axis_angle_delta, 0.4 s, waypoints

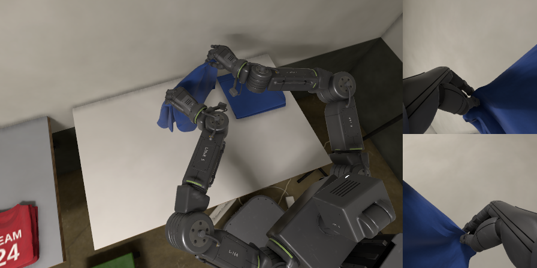R 687 -111 402, 72 9 -69, 69 9 72, 0, tips 14 31 104, 18 43 106, 3 42 106, -11 38 103, -24 73 92. L 656 79 401, 71 9 -69, -69 -9 -72, 0, tips 16 -35 104, 18 -50 107, 1 -44 105, -11 -38 102, -23 -40 92. Base. Camera 276 303 1080, 29 -27 -92, -67 -74 1

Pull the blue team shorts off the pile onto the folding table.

right position: -1.0 -2.0 -9.0; rotation: -0.10 0.93 0.35 1.7; thumb: 0.6 4.2 -2.8; index: -0.4 -2.6 -1.6; middle: 0.1 -1.5 -0.9; ring: 0.0 0.0 0.0; little: 0.0 0.0 0.0
left position: -1.1 -1.9 -8.9; rotation: -0.05 0.32 -0.94 4.7; thumb: 0.4 -3.9 -2.9; index: -0.3 3.3 -1.7; middle: 0.4 1.3 -0.7; ring: 0.0 -0.1 0.0; little: 0.0 0.0 0.0
